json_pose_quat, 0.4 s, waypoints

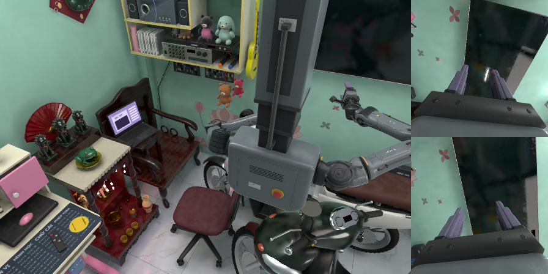R 670 -195 717, 96 28 0, 0 0 100, 70. L 665 127 660, 100 0 0, 0 0 100, 50. Base. Camera -869 -169 1500, 69 37 -62, 45 -89 -3
{"right": {"position": [0.670, -0.195, 0.717], "rotation": [0.425, 0.425, 0.565, 0.565], "gripper": 0.070}, "left": {"position": [0.665, 0.127, 0.660], "rotation": [0.500, 0.502, 0.500, 0.498], "gripper": 0.050}, "base": [0.000, 0.000, 0.000]}

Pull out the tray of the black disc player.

{"right": {"position": [0.670, -0.194, 0.717]}, "left": {"position": [0.665, 0.128, 0.660]}, "base": [0.016, 0.054, 0.000]}
